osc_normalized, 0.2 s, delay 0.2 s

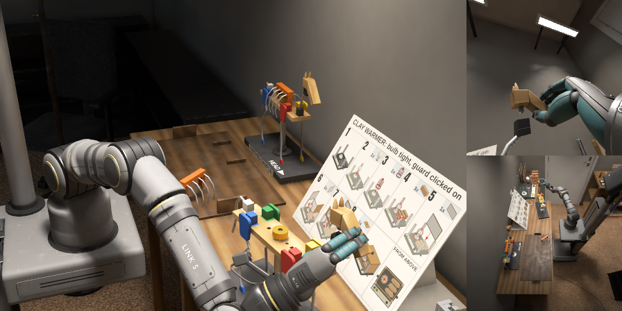R 426 -486 298, 94 32 10, 13 -64 76, 14, tips 13 25 104, 19 51 105, 5 51 104. Base. Camera 44 -1062 761, 29 85 -44, 95 -32 0

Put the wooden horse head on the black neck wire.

[-0.002, 0.003, -0.027, 0.000, 0.000, 0.000, 1.00, 0.000, 0.000, 0.000, 0.000, 0.000, 0.000, -0.003, 0.003, 0.007, 0.000, 0.000, 0.000]
